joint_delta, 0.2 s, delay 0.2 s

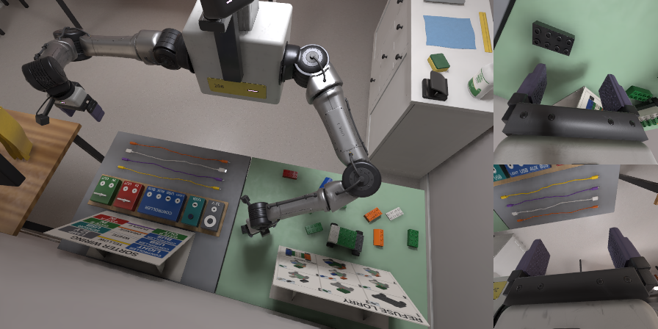R joints -1 87 29 126 104 -114 39, 316 -449 436, 0 0 -100, 0 -100 0, 94. L joints 74 37 -105 100 72 -69 -75, 480 165 81, 0 1 -100, -59 81 0, 84. Torso joints 377. Camera 689 230 1110, -40 -16 -90, -23 97 -7

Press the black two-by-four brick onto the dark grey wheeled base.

R500499500501501500501500 L488427500451501500435500
